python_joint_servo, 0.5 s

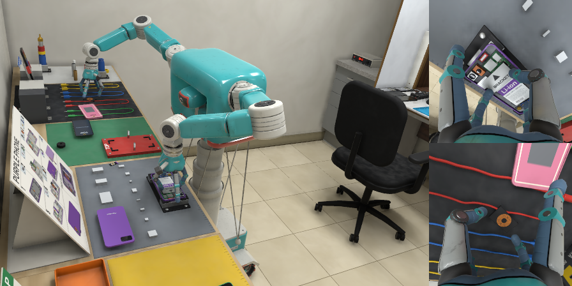R joints 69 104 -86 99 107 -63 43, 382 -560 37, 5 7 -100, 80 -60 0, 62, tips 0 -38 123, 92 0 112, 0 38 123, -92 0 112. L joints 86 87 -91 128 -89 70 50, 368 335 41, 1 0 -100, 99 -14 1, 42, tips 0 28 122, 78 0 121, 0 -28 122, -76 0 122. Torso joints 337. Base. Camera 833 1233 740, -50 -73 -46, -85 52 11
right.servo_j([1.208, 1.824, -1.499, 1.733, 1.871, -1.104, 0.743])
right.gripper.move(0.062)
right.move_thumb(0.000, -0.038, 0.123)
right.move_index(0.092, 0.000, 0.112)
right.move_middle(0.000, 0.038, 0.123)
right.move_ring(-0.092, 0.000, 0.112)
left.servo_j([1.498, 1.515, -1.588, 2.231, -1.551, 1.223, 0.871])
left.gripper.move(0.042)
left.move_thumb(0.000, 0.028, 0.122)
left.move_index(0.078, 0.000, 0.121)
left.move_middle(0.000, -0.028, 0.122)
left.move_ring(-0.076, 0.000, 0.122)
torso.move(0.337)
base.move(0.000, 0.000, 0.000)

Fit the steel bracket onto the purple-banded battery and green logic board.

right.servo_j([1.208, 1.825, -1.498, 1.733, 1.872, -1.105, 0.743])
right.move_index(0.096, 0.000, 0.108)
right.move_ring(-0.096, 0.000, 0.108)
left.servo_j([1.492, 1.511, -1.581, 2.229, -1.551, 1.226, 0.872])
left.gripper.move(0.027)
left.move_thumb(0.000, 0.024, 0.122)
left.move_index(0.079, 0.000, 0.120)
left.move_middle(0.000, -0.022, 0.121)
left.move_ring(-0.079, 0.000, 0.120)
